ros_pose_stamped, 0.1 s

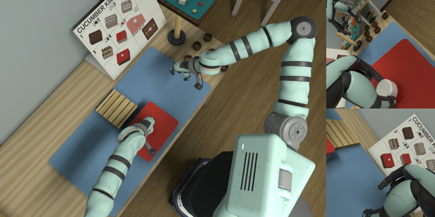R 514 -242 161, 1 0 -100, 98 18 1, 28, tips 13 11 104, 13 67 105, 6 37 62. L 483 0 114, 2 2 -100, -21 98 1, 17, tips 14 -18 105, 13 -59 105, 5 -36 55. Base. Camera 300 166 1105, 18 -26 -95, -80 -60 1
right_pose: {position: {x: 0.5139, y: -0.2424, z: 0.1612}, orientation: {x: 0.641, y: 0.767, z: 0.002, w: 0.002}}
right_gripper: {position: 0.0283}
right_thumb: {thumb_x: 0.0132, thumb_y: 0.0110, thumb_z: 0.1039}
right_index: {index_x: 0.0126, index_y: 0.0669, index_z: 0.1050}
right_middle: {middle_x: 0.0057, middle_y: 0.0369, middle_z: 0.0618}
left_pose: {position: {x: 0.4829, y: 0.0001, z: 0.1138}, orientation: {x: -0.104, y: 0.995, z: 0.007, w: 0.009}}
left_gripper: {position: 0.0167}
left_thumb: {thumb_x: 0.0140, thumb_y: -0.0183, thumb_z: 0.1047}
left_index: {index_x: 0.0132, index_y: -0.0591, index_z: 0.1053}
left_middle: {middle_x: 0.0053, middle_y: -0.0362, middle_z: 0.0552}
base: {forward: 0.0000, left: 0.0000, turn_left: 0.000}

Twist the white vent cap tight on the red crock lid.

right_pose: {position: {x: 0.5147, y: -0.2417, z: 0.1610}, orientation: {x: 0.641, y: 0.767, z: 0.002, w: 0.002}}
right_gripper: {position: 0.0281}
right_thumb: {thumb_x: 0.0132, thumb_y: 0.0103, thumb_z: 0.1039}
right_index: {index_x: 0.0126, index_y: 0.0667, index_z: 0.1050}
right_middle: {middle_x: 0.0057, middle_y: 0.0371, middle_z: 0.0612}
left_pose: {position: {x: 0.4834, y: 0.0004, z: 0.1132}, orientation: {x: 0.136, y: 0.991, z: 0.004, w: 0.000}}
left_gripper: {position: 0.0014}
left_thumb: {thumb_x: 0.0134, thumb_y: -0.0320, thumb_z: 0.1017}
left_index: {index_x: 0.0139, index_y: -0.0452, index_z: 0.1025}
left_middle: {middle_x: 0.0054, middle_y: -0.0363, middle_z: 0.0536}
base: {forward: 0.0000, left: 0.0003, turn_left: 0.000}
